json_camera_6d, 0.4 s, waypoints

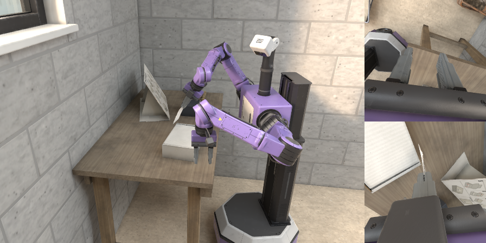R 10 -87 1591, -46 70 55, -79 -60 10, 0. L 83 153 1195, 0 90 43, -100 -1 2, 44. Base. Camera 801, 0 -90 -43
{"right": {"position": [0.010, -0.087, 1.591], "rotation": [-0.398, 0.390, -0.831, -0.791, -0.604, 0.095], "gripper": 0.000}, "left": {"position": [0.083, 0.153, 1.195], "rotation": [-0.021, 0.428, -0.903, -1.000, -0.011, 0.018], "gripper": 0.044}, "base": [0.000, 0.000, 0.000]}

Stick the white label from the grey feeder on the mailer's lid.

{"right": {"position": [0.010, -0.087, 1.592], "rotation": [-0.397, 0.389, -0.831, -0.791, -0.604, 0.095], "gripper": 0.000}, "left": {"position": [0.082, 0.153, 1.196], "rotation": [-0.021, 0.427, -0.904, -1.000, -0.010, 0.018], "gripper": 0.044}, "base": [0.000, 0.000, 0.130]}
